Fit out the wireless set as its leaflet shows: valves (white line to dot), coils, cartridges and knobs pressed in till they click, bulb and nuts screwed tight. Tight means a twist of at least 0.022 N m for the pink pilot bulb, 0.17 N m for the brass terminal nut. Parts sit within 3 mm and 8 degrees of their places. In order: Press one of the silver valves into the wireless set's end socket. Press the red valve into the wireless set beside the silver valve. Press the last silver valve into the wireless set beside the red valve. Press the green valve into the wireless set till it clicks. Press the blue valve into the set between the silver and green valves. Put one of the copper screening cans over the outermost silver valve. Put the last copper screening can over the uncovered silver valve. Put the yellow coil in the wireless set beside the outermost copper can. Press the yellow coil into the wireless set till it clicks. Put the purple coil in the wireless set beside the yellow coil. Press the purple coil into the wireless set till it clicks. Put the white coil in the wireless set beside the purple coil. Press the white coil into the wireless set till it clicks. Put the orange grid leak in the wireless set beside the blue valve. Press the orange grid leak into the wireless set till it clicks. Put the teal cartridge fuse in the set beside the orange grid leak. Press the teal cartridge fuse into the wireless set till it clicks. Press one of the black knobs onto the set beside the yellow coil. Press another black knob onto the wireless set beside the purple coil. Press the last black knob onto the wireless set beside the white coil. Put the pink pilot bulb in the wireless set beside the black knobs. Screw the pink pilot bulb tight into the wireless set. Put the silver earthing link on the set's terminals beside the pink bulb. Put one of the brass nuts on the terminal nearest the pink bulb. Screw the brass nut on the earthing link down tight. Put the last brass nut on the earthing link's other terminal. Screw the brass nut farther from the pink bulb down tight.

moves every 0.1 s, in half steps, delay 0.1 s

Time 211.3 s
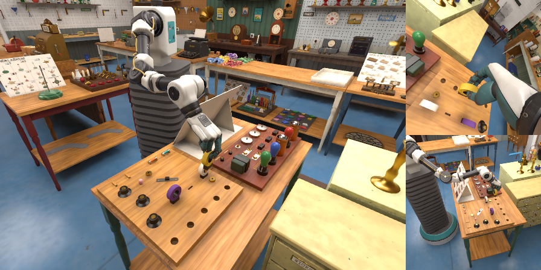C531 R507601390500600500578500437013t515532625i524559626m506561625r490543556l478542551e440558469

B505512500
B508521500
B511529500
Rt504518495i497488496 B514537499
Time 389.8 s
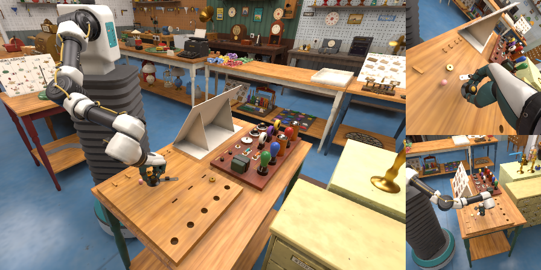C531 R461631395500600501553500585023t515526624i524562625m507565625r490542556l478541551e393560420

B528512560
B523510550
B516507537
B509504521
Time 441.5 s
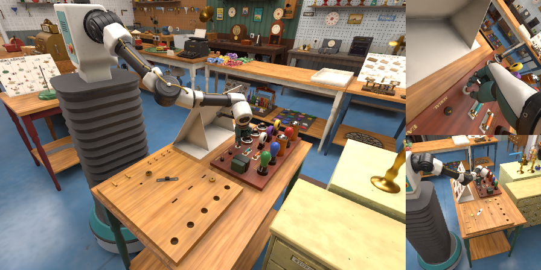C531 R547639466499600495533505594000t506536624i525554625m507545569r490542562l479540556e466565442

Rt509507498i497494497
Rt509507498i496494497
Rt509508497i495493497
R496496501t509509497i495493497
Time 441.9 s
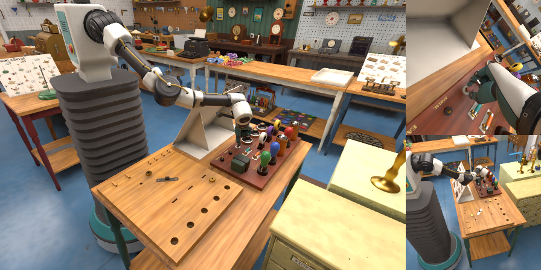C531 R547639466499600495533505594003t509533625i523556625m507545569r490542562l479540556e466565442

Rt509510497i496492497
Rt508511497i497491497
hold
Rt503500499i499501500
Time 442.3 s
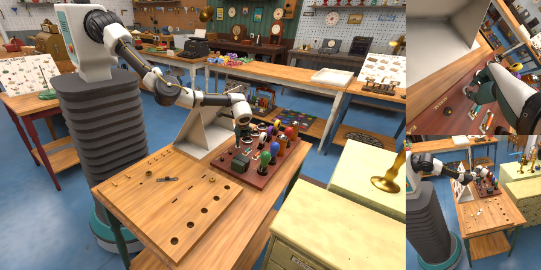C531 R547639467500600495533505594005t516531625i516558626m507545569r490542562l479540556e466565442

Rt502497499i500504500
Rt501496500i500504500
Rt496498500i503503500
Rt490501500i508500500
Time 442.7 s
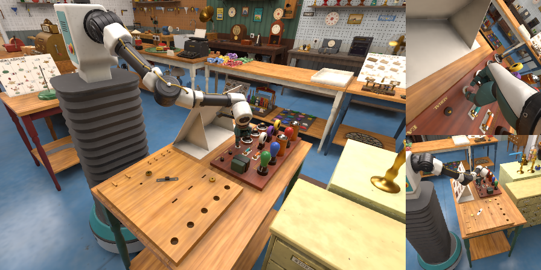C531 R547639466499600495533505594010t518528624i516562626m507545569r490542562l479540556e466565442

Rt487504500i512496500
Rt489506500i510495500
Rt496507500i503493499
Rt504509499i497491498
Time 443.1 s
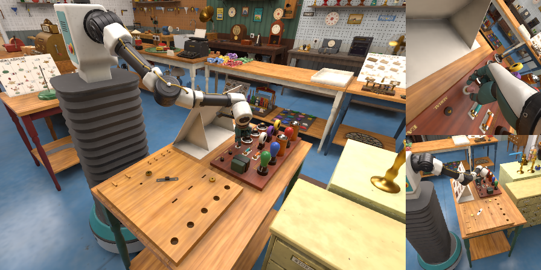C531 R547639466499600495533505594004t504532625i529558626m507545569r490542562l479540556e466565442

Rt508510498i494490497
Rt509507499
hold
Rt509507499i497494498
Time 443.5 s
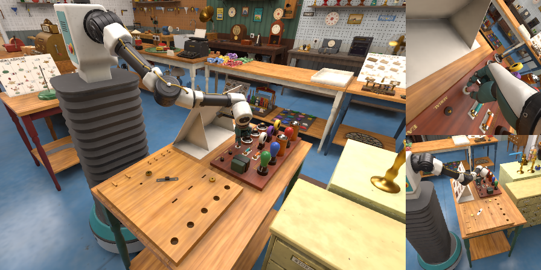C531 R547639466500600495533505594000t506535625i525554625m507545569r490542562l479540556e466565442

Rt509507498i496494497
Rt509508497i495493497
Rt509508497i495493497
Rt509509497i496492497
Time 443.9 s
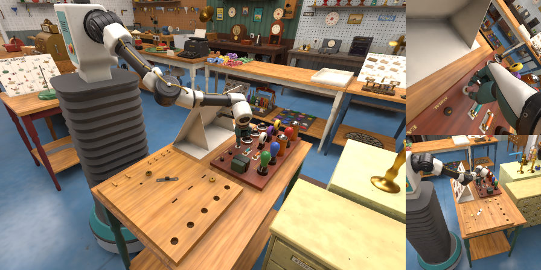C531 R547639466500600495533505594003t510533625i521557626m507545569r490542562l479540556e466565442

Rt509511497i497491497
hold
Rt503501500i498501500
Rt502498499i499503499
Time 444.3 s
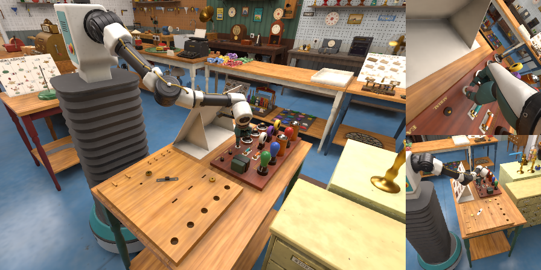C531 R548639466500600495533505594005t517531625i516559626m507545569r490542562l479540556e466565442

Rt501496499i499504499
R496496501t499497500i502503500
Rt493499500i507501500
Rt488503500i511498500
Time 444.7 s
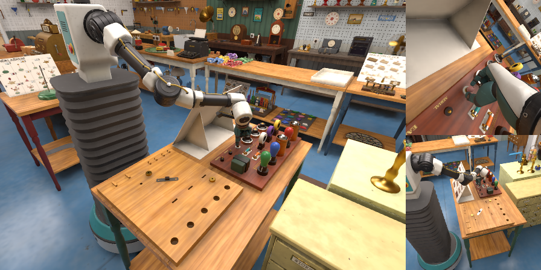C531 R547639466500600495533505594011t517527624i517563625m507545569r490542562l479540556e466565442

Rt488506500i511495500
Rt493507500i506494500
Rt501508499i500492499
Rt506510499i495490498
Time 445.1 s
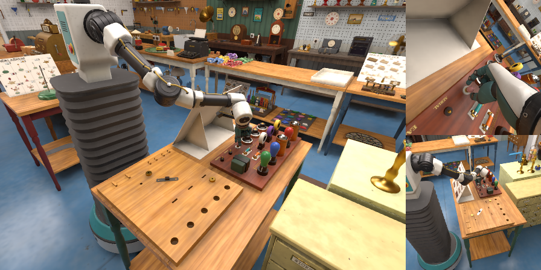C531 R547639466499600495533505594002t504534625i529557625m507545569r490542562l479540556e466565442

Rt508510498i494490497
Rt509507499i496494498
Ri496494498
Rt509507498i496494497
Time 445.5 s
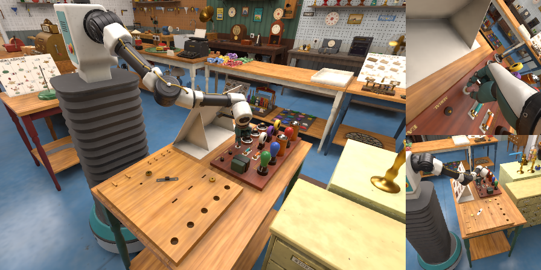C531 R547639466500600495533505594000t506535625i525554625m507545569r490542562l479540556e466565442

Rt510507498i496494497
Rt510508497i496493496
Rt509509497i495492497
Rt508510497
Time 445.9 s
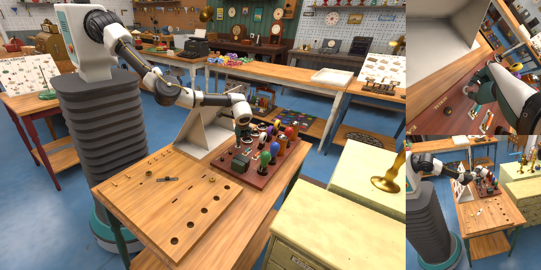C531 R547639466499600495533505594004t512532625i521557625m507545569r490542562l479540556e466565442

Rt507511497i497491497
hold
Rt502499500i499502500
Rt501496499i499505500
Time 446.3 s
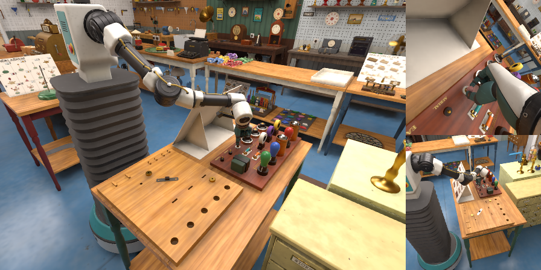C531 R548639467500600495533505594005t517531625i516558626m507545569r490542562l479540556e466565442

Rt500497499i500504499
Rt495498500i505503500
Rt490501500i510499500
Rt487505500i512496500
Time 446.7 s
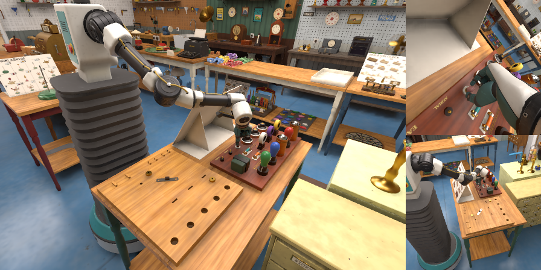C531 R547639466499600495533505594011t515528624i519563625m507545569r490542562l479540556e466565442

Rt491507500i508494500
Rt498508499i502493499
Rt505509499i497491498
R496496501t508510498i495490497
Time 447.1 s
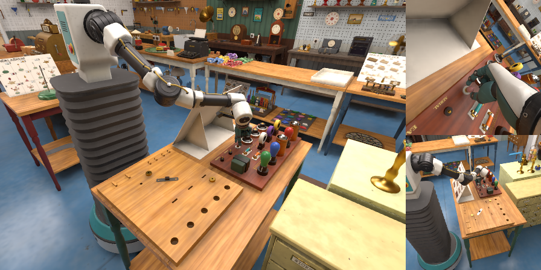C531 R547639466500600494533505594000t505535624i528555625m507545569r490542562l479540556e466565442

Rt509507499
Ri495494498
Rt508506499
Rt509507498i495494497
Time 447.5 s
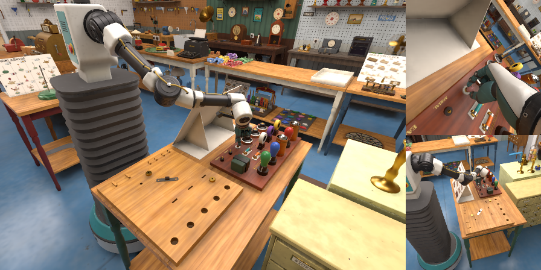C531 R547639466500600495533505594000t507534625i525555625m507545569r490542562l479540556e466565442

Rt509508497i496493497
Rt509509497i496493497
Rt509510497i496492497
hold
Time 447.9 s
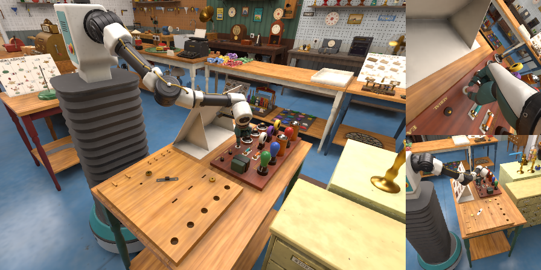C531 R547639467500600495533505594005t512532625i520557626m507545569r490542562l479540556e466565442

Ri498491497
Rt503501499i498501500
Rt502497499i499504500
Rt501497500i499505500
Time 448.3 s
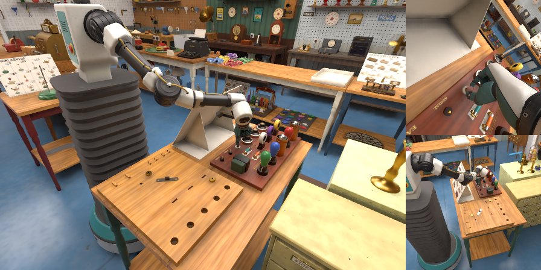C531 R547639466500600495533505594007t517530625i516560626m507545569r490542562l479540556e466565442

Rt498497500i503503500
Rt492500500i508500500
Rt488504500i512497500
Rt488506500i510495500
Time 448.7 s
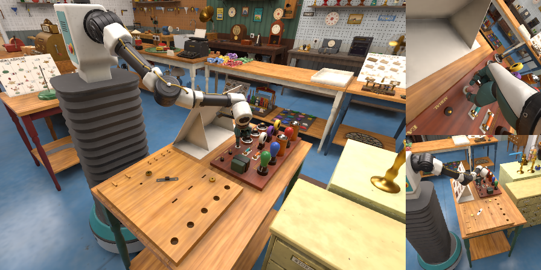C531 R547639466499600495533505594010t512528624i521562626m507545569r490542562l479540556e466565442

Rt495507499i505494499
Rt502508499i498492498
Rt507510499i494490498
Rt509507499i495492498
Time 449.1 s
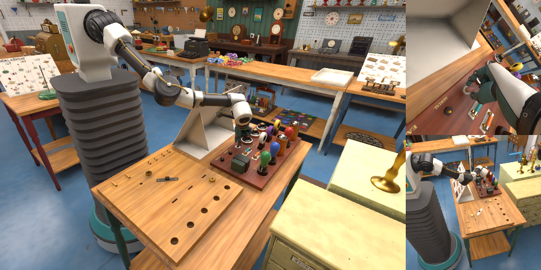C531 R547639466500600494533505594000t505535624i527554625m507545569r490542562l479540556e466565442

hold
Rt508506499i497494498
Rt508507498i496494497
Rt509508498i495494497
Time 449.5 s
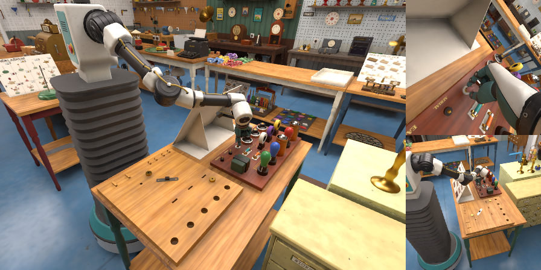C531 R547639466500600495533505594001t508534625i525555626m507545569r490542562l479540556e466565442

Rt509509497
Rt509510497i496492497
Rt508511497
Rt507511497i497491497
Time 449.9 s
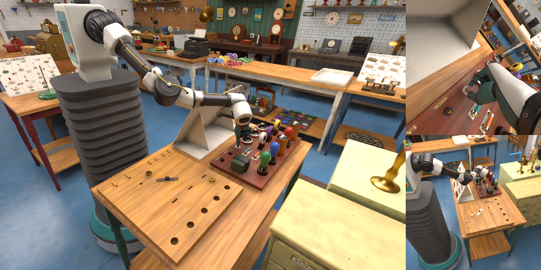C531 R547639466500600495533505594005t513532625i519558626m507545569r490542562l479540556e466565442

Rt504501499i498500499
Rt503499499i499503499
Rt502496500i500504500
R496496501t499497500
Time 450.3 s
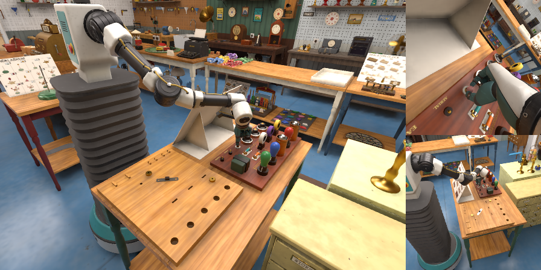C531 R547639466499600495533505594008t518530624i516561625m507545569r490542562l479540556e466565442

Rt493499500i505502500
Rt488502500i510498500
Rt488505500i512495500
Rt493506500i508494500
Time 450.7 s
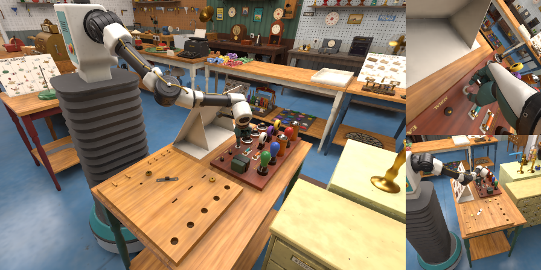C531 R547639466499600495533505594009t508529625i524562626m507545569r490542562l479540556e466565442

Rt500508499i501493499
Rt506510499i496491498
Rt508510498i494490497
Rt508507499i495494498
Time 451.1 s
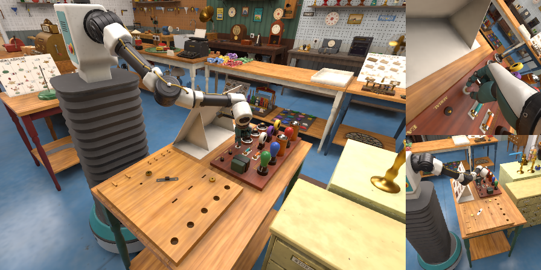C531 R547639466500600494533505594000t506536624i527554625m507545569r490542562l479540556e466565442

R496496501t508506499
Rt508507498
Rt509508498i497494497
Rt509508497i495493497
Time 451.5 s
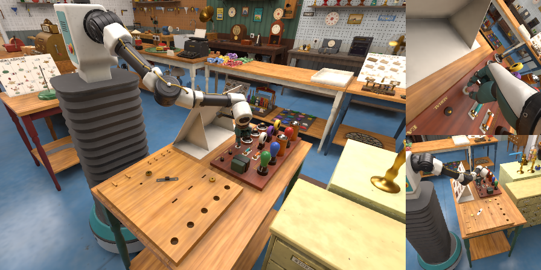C531 R547639466500600495533505594002t508534625i524555626m507545569r490542562l479540556e466565442

Rt509509497
Rt508510497i496491497
Rt508511497
Ri499491497
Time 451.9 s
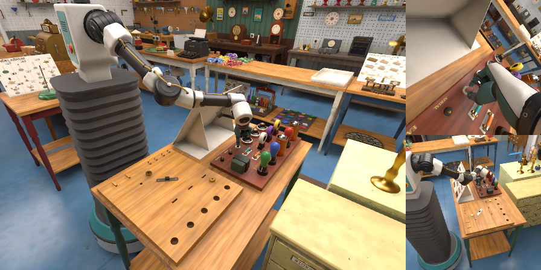C531 R547639467499600495533505594005t514532625i518558626m507545569r490542562l479540556e466565442

Rt504500499i498501499
Rt503497499i498504499
Rt502496500i499504500
Rt496497500i503503500
